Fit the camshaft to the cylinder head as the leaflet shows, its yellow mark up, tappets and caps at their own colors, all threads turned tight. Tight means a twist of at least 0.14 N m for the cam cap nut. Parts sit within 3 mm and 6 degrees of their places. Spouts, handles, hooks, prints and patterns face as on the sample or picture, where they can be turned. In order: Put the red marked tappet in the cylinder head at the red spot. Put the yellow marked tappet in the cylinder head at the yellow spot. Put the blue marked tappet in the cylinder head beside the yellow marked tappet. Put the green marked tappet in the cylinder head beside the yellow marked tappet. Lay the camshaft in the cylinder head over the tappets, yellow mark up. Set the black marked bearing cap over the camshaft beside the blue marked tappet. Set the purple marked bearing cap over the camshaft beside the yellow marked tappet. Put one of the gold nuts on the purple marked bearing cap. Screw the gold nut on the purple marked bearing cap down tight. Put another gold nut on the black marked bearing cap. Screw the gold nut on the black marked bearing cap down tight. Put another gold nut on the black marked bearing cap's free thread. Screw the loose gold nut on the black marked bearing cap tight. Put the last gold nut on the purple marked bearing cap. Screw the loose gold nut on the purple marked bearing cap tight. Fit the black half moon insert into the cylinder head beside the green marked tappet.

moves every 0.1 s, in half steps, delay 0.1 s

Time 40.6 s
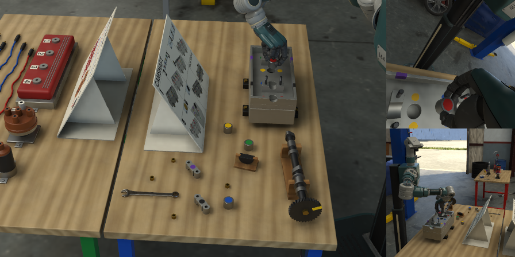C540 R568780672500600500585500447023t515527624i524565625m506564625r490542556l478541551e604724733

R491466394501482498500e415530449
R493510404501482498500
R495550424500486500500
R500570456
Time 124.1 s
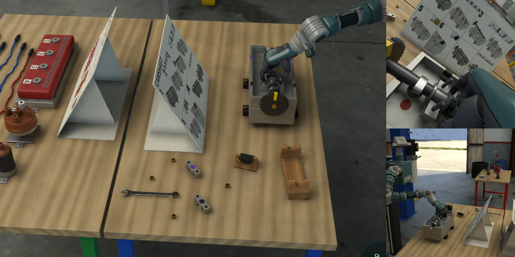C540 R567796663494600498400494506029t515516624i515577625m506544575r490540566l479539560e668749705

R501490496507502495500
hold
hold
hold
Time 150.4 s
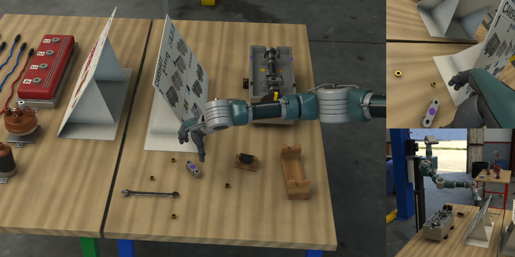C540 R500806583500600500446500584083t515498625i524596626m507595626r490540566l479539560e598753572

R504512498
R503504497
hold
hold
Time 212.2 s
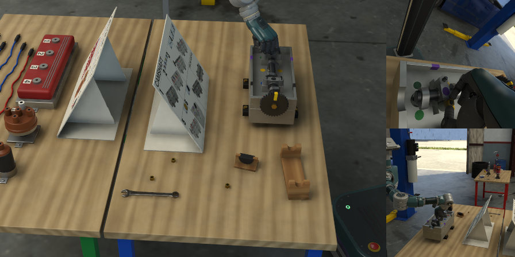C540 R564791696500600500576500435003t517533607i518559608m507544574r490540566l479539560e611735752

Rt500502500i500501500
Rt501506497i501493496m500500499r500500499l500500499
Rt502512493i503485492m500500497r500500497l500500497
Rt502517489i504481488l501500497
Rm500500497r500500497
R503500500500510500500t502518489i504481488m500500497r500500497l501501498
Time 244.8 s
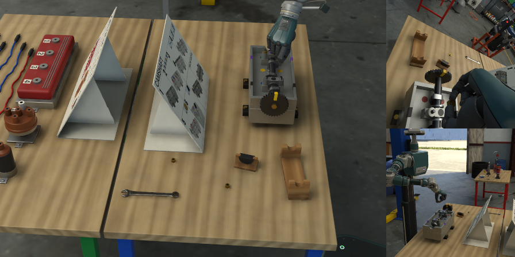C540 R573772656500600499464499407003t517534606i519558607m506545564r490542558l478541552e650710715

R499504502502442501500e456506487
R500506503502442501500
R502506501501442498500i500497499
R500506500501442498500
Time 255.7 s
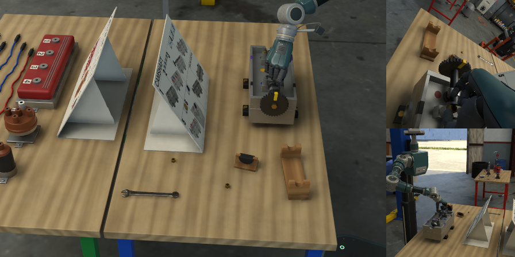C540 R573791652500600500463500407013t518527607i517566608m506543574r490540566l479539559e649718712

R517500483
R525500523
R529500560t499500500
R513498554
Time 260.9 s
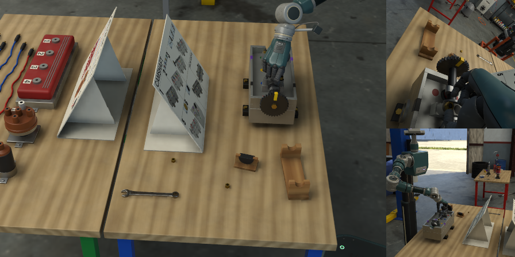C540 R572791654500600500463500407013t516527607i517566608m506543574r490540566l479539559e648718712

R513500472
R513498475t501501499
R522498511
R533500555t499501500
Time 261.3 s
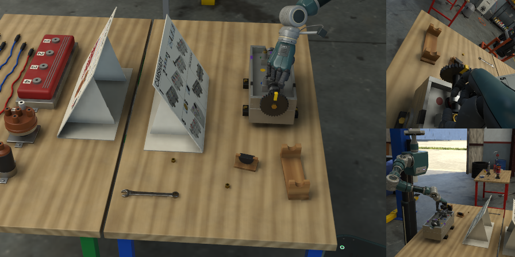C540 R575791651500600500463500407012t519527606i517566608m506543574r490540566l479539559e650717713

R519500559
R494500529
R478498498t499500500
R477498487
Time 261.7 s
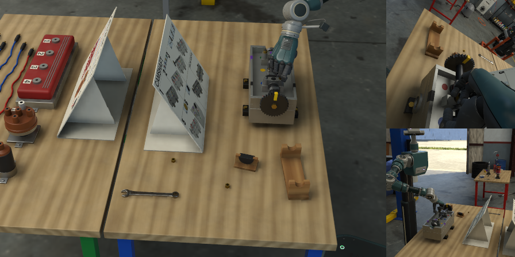C540 R576791659500600500463500407011t518528607i518566608m506543574r490540566l479539559e653716713

R478498492
R476498504
R480498512
R489498517
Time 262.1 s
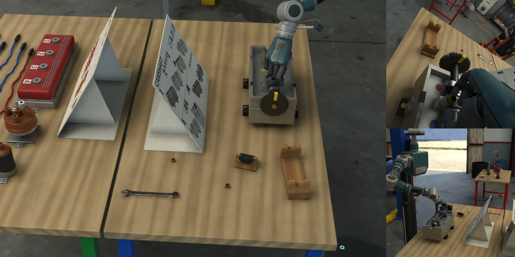C540 R571791659500600500463500407013t517528607i517568608m506543574r490540566l479539559e649717712

R492498519i500498500
R487498515i500498500
R485500496
R488500470e481500495
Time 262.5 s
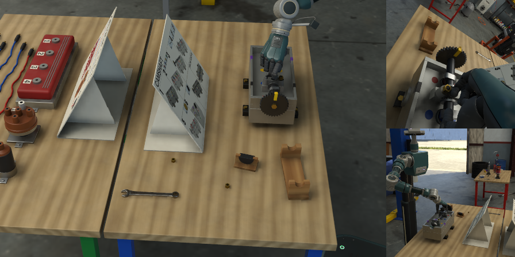C540 R569791662500600500463500407012t517528607i517566608m506543574r490540566l479539559e648717712

R503500461
R522498469i500501500
R530500483
hold
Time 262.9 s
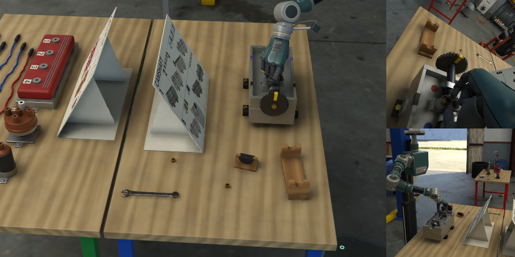C540 R572791657500600500463500407012t517528607i517566608m506543574r490540566l479539559e649717712

hold
hold
hold
R501498496
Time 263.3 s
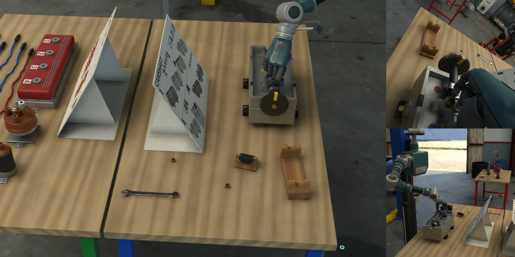C540 R572791656500600500463500407012t517528607i517566608m506543574r490540566l479539559e649717712

R507498495
R522496489
R533496491
R534498509
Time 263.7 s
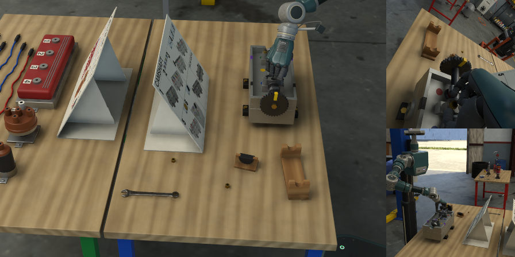C540 R576791655500600500463500407012t517528607i517566608m506543574r490540566l479539559e652716713

R522500523
R500500518
R483500505
R476498491
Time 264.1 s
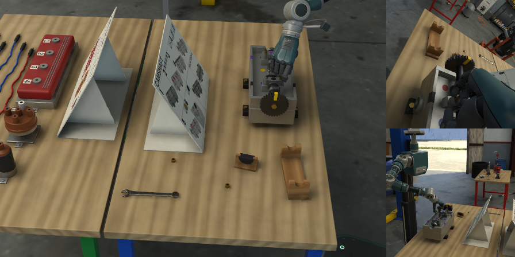C540 R577791659500600500463500407012t517528607i517566608m506543574r490540566l479539559e654716714

R478498489
R476496498
R479496506
R486498514
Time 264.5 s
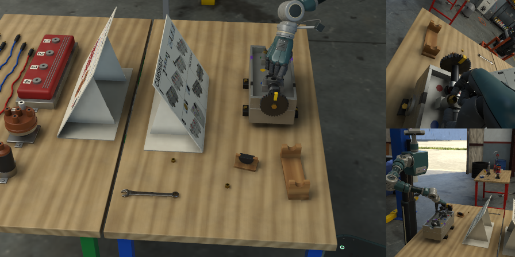C540 R572791658500600500463500407013t517528607i517568608m506543574r490540566l479539559e650717713

R490500518i500498499
R490498518i500497499e494494501
R483498502
R472498462
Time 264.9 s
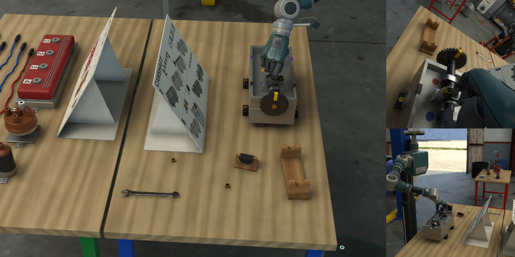C540 R569791662500600500463500407012t517528607i517566608m506543574r490540566l479539559e648716712

R475500433i500501500
R496500448i500501500
R518500481
R526498503
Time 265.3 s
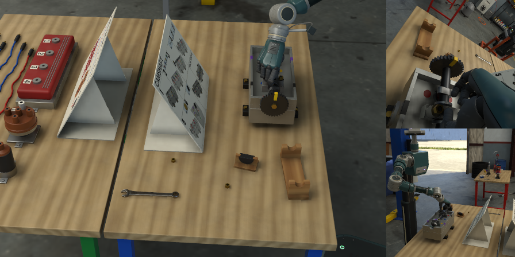C540 R567791653500600500463500407012t517528606i517566608m506543574r490540566l479539559e644718711

R525498507
R525500497
R524502486t504499500
R522502476t505500500
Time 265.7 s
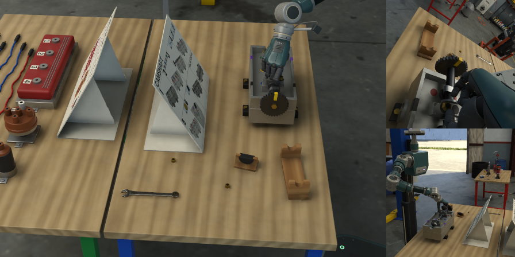C540 R572791654500600500463500407013t515527607i517566608m506543574r490540566l479539559e648717712

R514500473t504501499
R513498472
R516498490e511490506
R527500533t499501500
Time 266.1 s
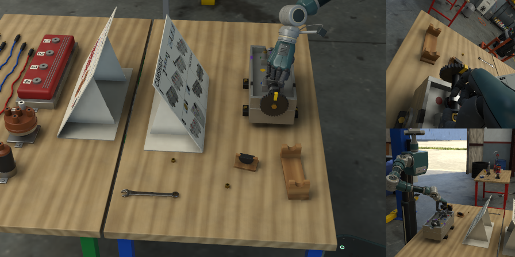C540 R575791650500600500463500407012t519528606i517566608m506543574r490540566l479539559e649717712

R529500562
R509500546t498500500
R486500514t499500500
R475498490
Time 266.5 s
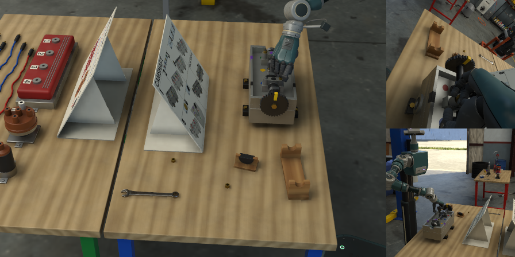C540 R577791659500600500463500407012t518528606i517566608m506543574r490540566l479539559e653716714

R476498488
R477498497
R477498509
R485498516
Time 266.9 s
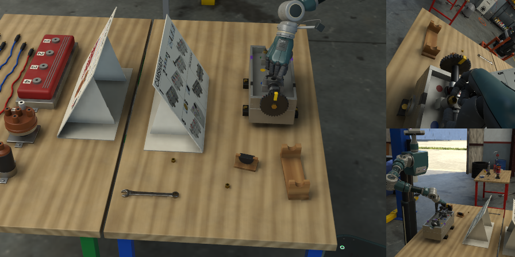C540 R572791658500600500463500407012t518528606i517568608m506543574r490540566l479539559e650717713

R490498518
R492498516i500498500
R483500502
R473500460
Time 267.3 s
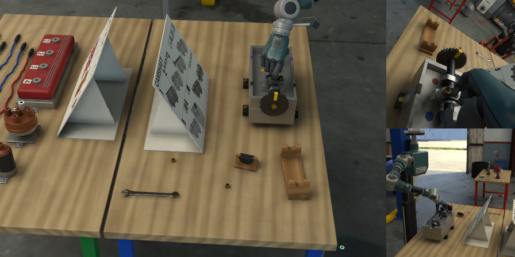C540 R569791662500600500463500407012t517528606i517566608m506543574r490540566l479539559e648717712

R475500433e457506486
R495498449
R517498483
R526498503
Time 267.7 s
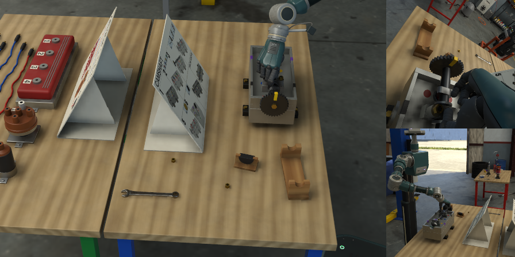C540 R567791653500600500463500407012t517528606i517566608m506543574r490540566l479539559e644717711

R526500506
R525500497
R526500487t504500500
R521502478
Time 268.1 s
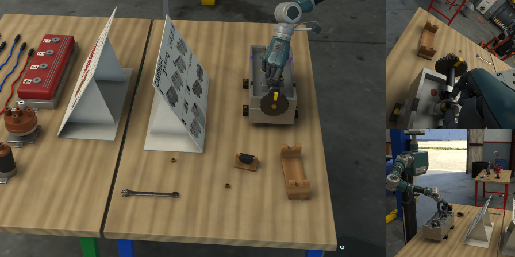C540 R572791654500600500463500407013t515527607i517566608m506543574r490540566l479539559e648717712

R513500472t504501500
R513500472t502502499
R517500488
R527500533t499501500
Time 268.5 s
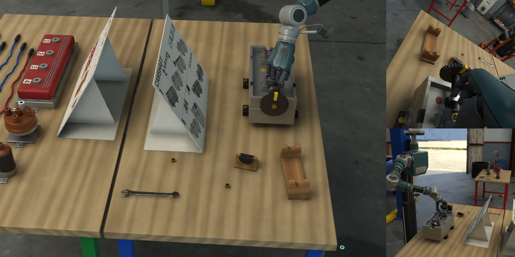C540 R575791650500600500463500407011t519528606i517566608m506543574r490540566l479539559e649717712

R528498561t498500500
R508498548
R486498514
R476500491e477498497
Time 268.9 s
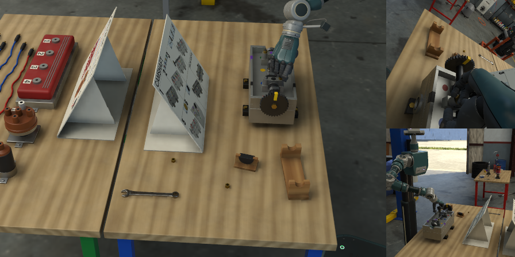C540 R577791659500600500463500407011t517528607i517566608m506543574r490540566l479539559e654716714

R477500487
R475498495i499502500
R475498508
R480498518
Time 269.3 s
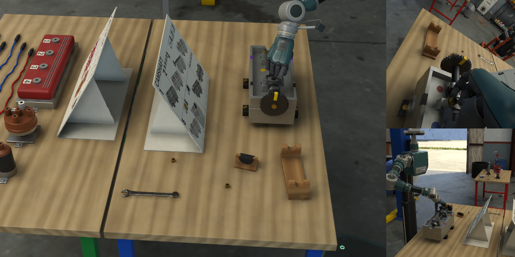C540 R572791658500600500463500407012t517528606i517567608m506543574r490540566l479539559e649716713

R489498520i500499500
R492498516
R486498501
R473498460
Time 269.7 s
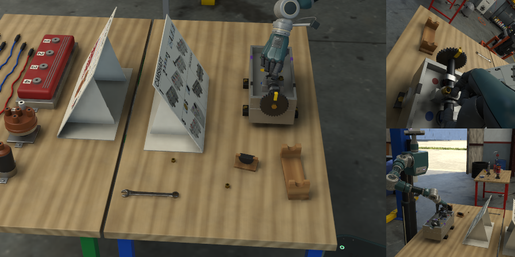C540 R569791662500600500463500407012t517528607i517567608m506543574r490540566l479539559e648716712

R473500434
R495500449
R518498481
R527498502
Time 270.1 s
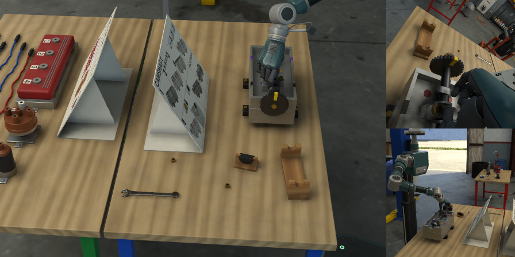C540 R567791653500600500463500407012t517528606i517567608m506543574r490540566l479539559e644717711

R526500506
R525502497t503499500
R524500486
R521500478t505500500
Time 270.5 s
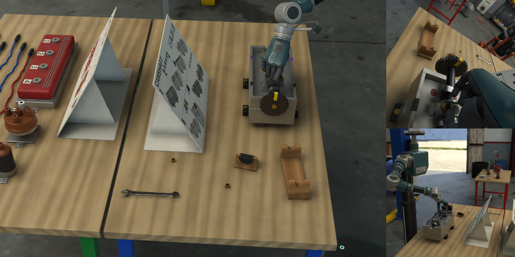C540 R572791654500600500463500407013t516527607i517567608m506543574r490540566l479539559e648717712

R514500473e497496500
R513502472t502502499
R514500483
R517500511t499501500
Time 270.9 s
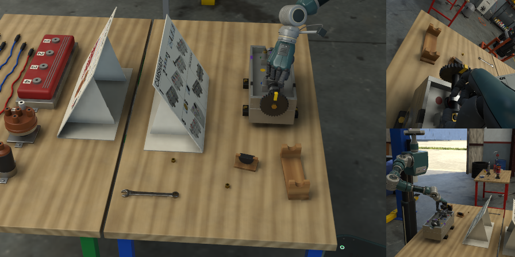C540 R574791650500600500463500407012t519528606i517567608m506543574r490540566l479539559e648716712

R509500533
R489500532
R475498518t499500500
R479498504
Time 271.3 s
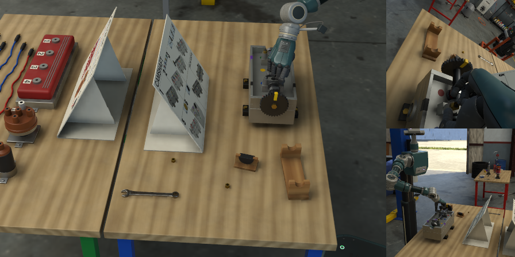C540 R573791656500600500463500407012t518528607i517567608m506543574r490540566l479539559e649716713

hold
hold
hold
hold
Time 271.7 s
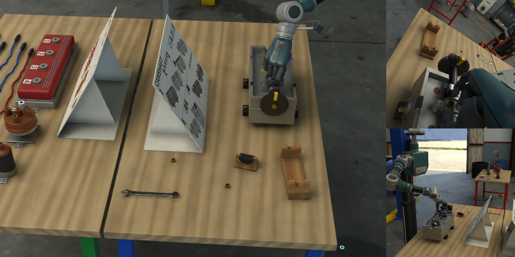C540 R572791656500600500463500407012t517528607i517567608m506543574r490540566l479539559e649716712

R501498498500470500500
R500498497500436500500
R498498496500412500500e432508476
R499498494500402500500
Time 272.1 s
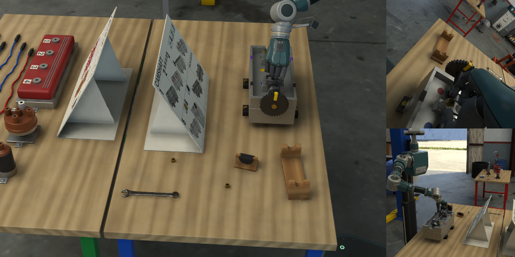C540 R572791656500600500501500400012t517528607i517567608m506543574r490540566l479539559e641718710

R501498496501398498500
R504498495501398498500e418498459
R503498497501398498500
R503500497501398498500
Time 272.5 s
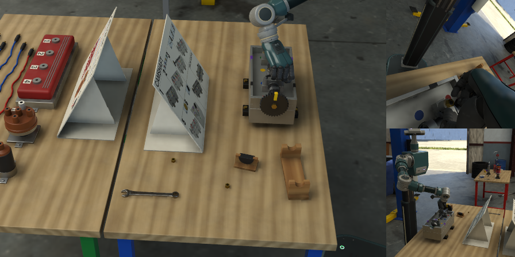C540 R572791656500600499568500427012t517528607i517567608m506543574r490540566l479539559e624718701

R503502497501408498500e444490462
R504502498502422501500
R503500500502454501500
R501500498501482498500
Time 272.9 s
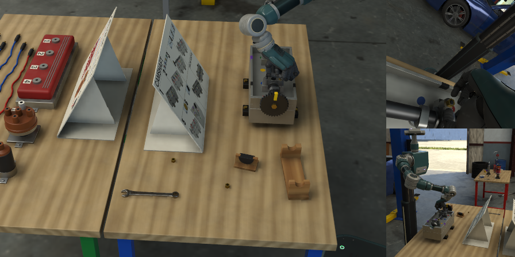C540 R573791655500600499596500473012t518528606i517567608m506543574r490540566l479539559e615716695

hold
Rt500502500i501497500
R501500496t500504500i501495500
Rt500504500i501495500
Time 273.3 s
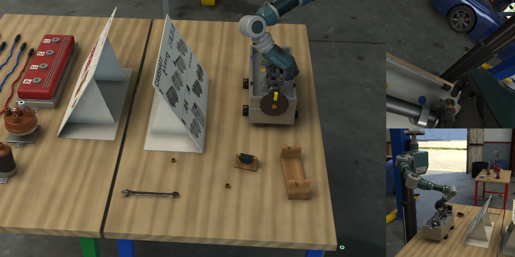C540 R573791656500600500597500474009t518530606i518564608m506543574r490540566l479539559e614716695

Ri500495500
Rt500502500i500495500
Ri501495500
Rt500502500i500500499
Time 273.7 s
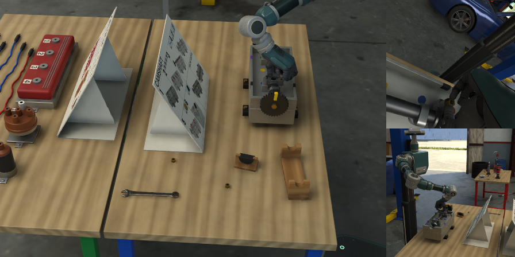C540 R573791655500600500597500474003t518533607i519559609m506543574r490540566l479539559e614716695

Rt500503500i500501499
Rt500502499i500496498
Rt501508495i502488495m500500498r500500498l500500498
Rt502514491i504482490m500500497r500500497
Rt502516490i504481488m500500497l501500497
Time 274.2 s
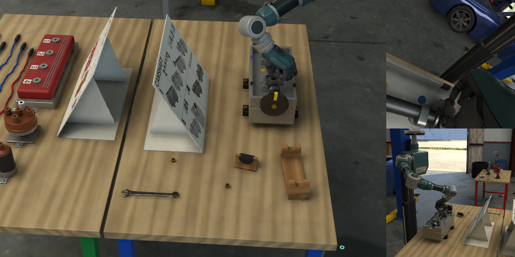C540 R573791655500600500597499474001t518535606i518559608m506543573r490540565l478539558e614716695

R500500497502506501500t502518490i504481488m500500497r500500497
R500500497502530501500t502518489m500500497r500500497l501501498
R498500499499560502500m500500497l501501498
R498500499499584502500m500500497r500500497l500501498e547506534
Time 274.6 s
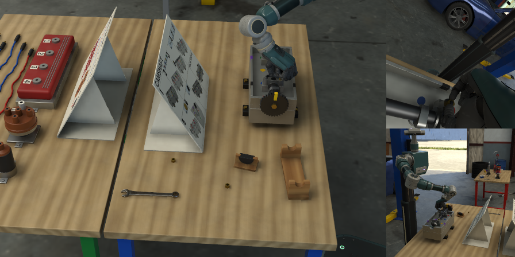C540 R573791655500600500592500460001t518535606i519558608m506543569r490540561l479540555e618718697

R498500499500594500500
R498500499500592500500m500500497r500501497l500500498
R500500500500582500500
R500500500500566500500i504481487m500500497r500501498l500501498e554498529
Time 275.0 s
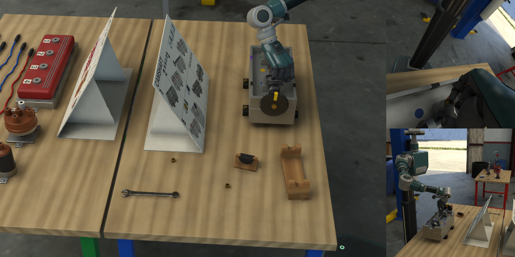C540 R572791656500600500550500413001t518535606i519558609m506543566r490541558l479540553e630719705

R500500500500554500500
R501500498502546501500
R500500497502540501500m500501499r499501499l500501499
R498500499500536500500
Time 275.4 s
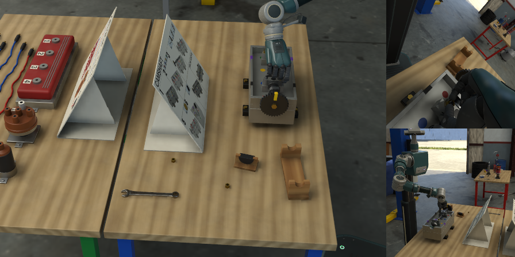C540 R572791656500600500513500401001t518535606i518558608m506543563r490541557l478541552e638718709

R500500500500534500500
R500500500500532500500
R500500500500530500500
R501500498502528501500e521492509
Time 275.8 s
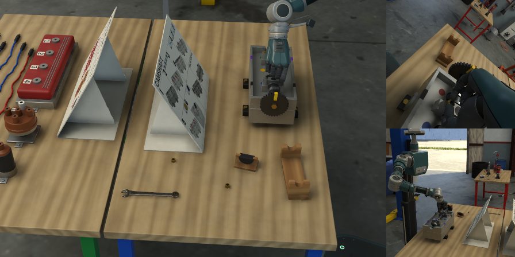C540 R572791656501600500489500401002t518535606i518558608m506544563r490542556l478542551e644718711

R500500497502524501500
R500500497500514500500
hold
hold
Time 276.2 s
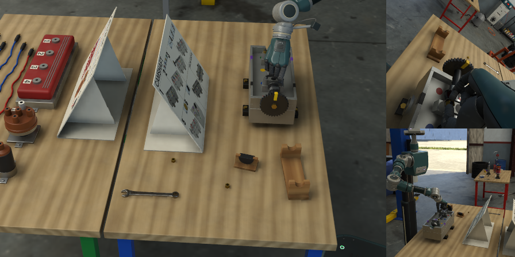C540 R572791656500600500475500403002t518535606i518558608m506544563r490542556l478542551e646717712

R501500498500522500500
R500500500500546500500
R500500500502558501500
R500500500502558501500
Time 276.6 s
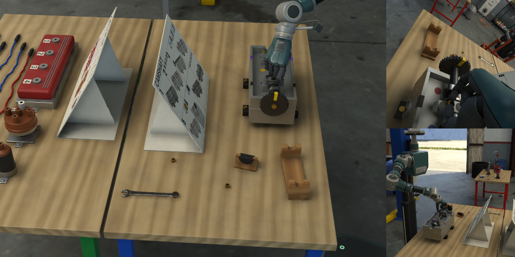C540 R572791656500600500456500410002t518535606i518558608m506544563r490542556l478542551e651716713

R500500500500554500500e526488509
R500500500500550500500
R500500500500544500500
R502500501500540500500
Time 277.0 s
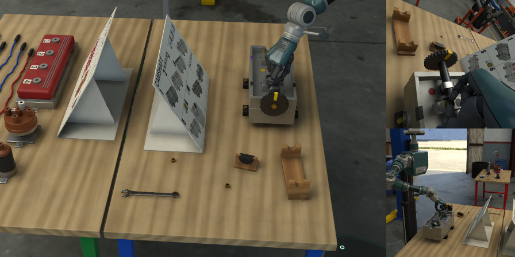C540 R572791656500600500426500433002t516534606i518558608m506544563r490542556l478542551e655715714

R502500501502538501500
R502500501502536501500
R502500501500534500500
R500500503501532498500
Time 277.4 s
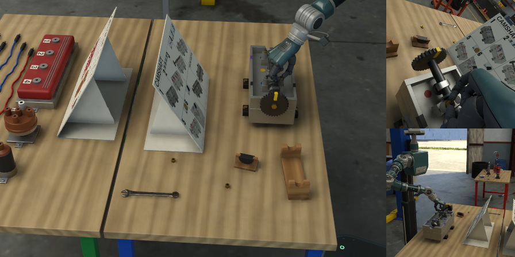C540 R572791656499600499411499454002t515534606i518558609m506544563r490542556l478542551e659718714

R500500503503528500500
R500500503503524500500
R500500503501516498500
hold
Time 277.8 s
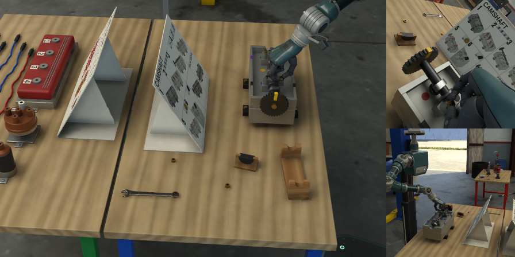C540 R572791656500600499404499471002t513534606i519558609m506544563r490542556l478542551e660721713

hold
Rt506515492i503485491r500501500
Rt502505498i501495498
Rt500499500i500501500r500499500
Rt500498500r500499500
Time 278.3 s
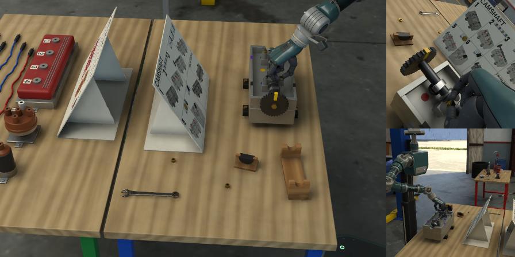C540 R572791656500600499404500472003t513534607i519558609m506544563r490543556l478542551e660721713

Rt500498500i500502500
Rt500497500i500503500
Rt500494501i499507499m500500502r500500501l500499501
Rt502496500i499507499m500499506r500498503
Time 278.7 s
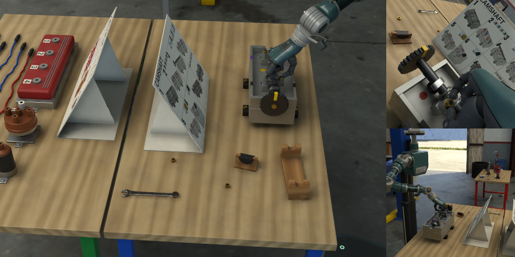C540 R572791657500600500404500473009t513530607i518563609m506544563r490542556l478542551e660721713

Rt503498500i499504499m500498507r500499506l501498505
Rm500499507r500499504l501499503
Rt502500500i500499500m500500505r500500503l501499506
Rm500501504r500500502
